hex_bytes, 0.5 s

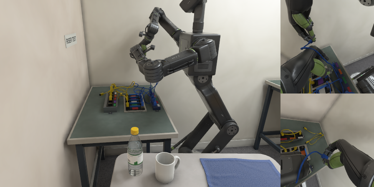R 15 238 1394, 7 100 0, -72 5 70, 12, tips 16 33 124, 23 61 125, 6 60 125, -10 43 56, -22 42 51. L 55 316 1303, 38 91 18, 8 16 -98, 16, tips 15 -25 124, 15 -69 125, 6 -43 74, -10 -40 66, -22 -39 59. Base. Camera 553, 0 35 94, 100 1 0

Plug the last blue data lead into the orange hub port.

C0A57FAC6958B654C1FFF7FB8237F580080080080080080080080080080080080061CA323C6CDF9B9B9AD61800800800800800800800800800800800800800800800800800800
